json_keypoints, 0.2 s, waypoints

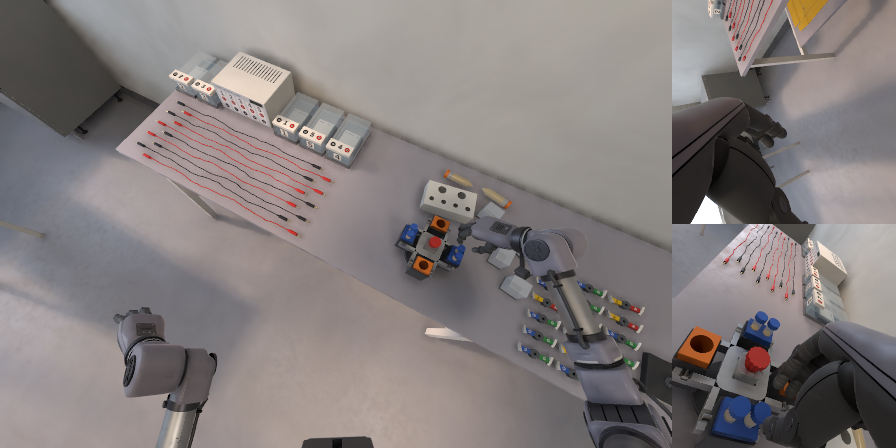R 423 -394 189, -1 3 -100, 71 71 1, 28, tips 15 26 125, 22 68 125, 5 68 126, -11 40 66, -27 38 59. L 189 448 261, -34 69 -64, -94 -21 27, 96, tips 15 12 123, 26 -105 124, 5 -106 125, -16 -106 122, -40 -102 103. Base. Camera 216 -2 917, 36 -1 -93, -3 -100 0
{"right": {"points": [423.6, -397.2, 308.5, 406.2, -411.0, 188.2, 439.7, -377.4, 188.9], "thumb": [14.5, 25.7, 124.5], "index": [22.4, 68.0, 125.3], "middle": [5.0, 68.4, 125.5], "ring": [-11.3, 39.8, 66.0], "little": [-27.1, 37.8, 59.0]}, "left": {"points": [230.0, 365.3, 337.7, 134.5, 436.1, 277.4, 243.4, 460.7, 245.6], "thumb": [15.0, 12.0, 123.1], "index": [25.9, -105.5, 124.4], "middle": [5.0, -106.2, 125.3], "ring": [-16.1, -106.4, 121.7], "little": [-39.7, -102.0, 103.2]}, "base": [0.0, 0.0, 0.000]}

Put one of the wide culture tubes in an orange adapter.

{"right": {"points": [422.8, -396.5, 312.5, 405.3, -409.9, 192.1, 438.8, -376.2, 192.9], "thumb": [14.7, 25.0, 124.5], "index": [22.5, 68.3, 125.4], "middle": [5.0, 68.3, 125.5], "ring": [-11.4, 39.7, 66.0], "little": [-27.3, 37.7, 58.7]}, "left": {"points": [230.0, 365.5, 338.1, 134.5, 436.3, 277.8, 243.3, 461.0, 246.0]}, "base": [-0.1, 0.3, 0.000]}
